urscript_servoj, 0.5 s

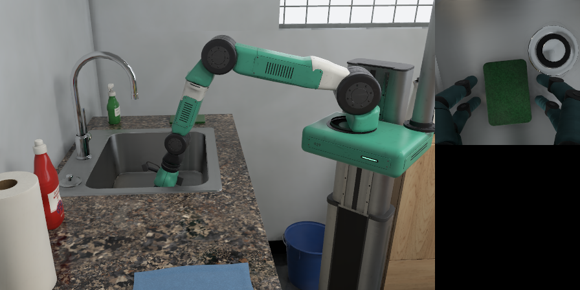R joints 57 71 89 2 2 88, 388 -495 770, 17 -26 -95, -83 -55 0, 87, tips 18 -52 146, 18 51 147, -18 52 146, -18 -52 146. Torso joints 901. Camera 1153 463 1489, -69 -62 -38, -67 74 0
servoj([0.9862, 1.2418, 1.5593, 0.0292, 0.0282, 1.5432])
rq_move(79)
set_thumb([0.018, -0.052, 0.146])
set_index([0.018, 0.051, 0.147])
set_middle([-0.018, 0.052, 0.146])
set_ring([-0.018, -0.052, 0.146])
set_torso([0.901])

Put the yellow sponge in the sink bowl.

servoj([0.9858, 1.1174, 1.6237, 0.0010, 0.0971, 1.5712])
rq_move(80)
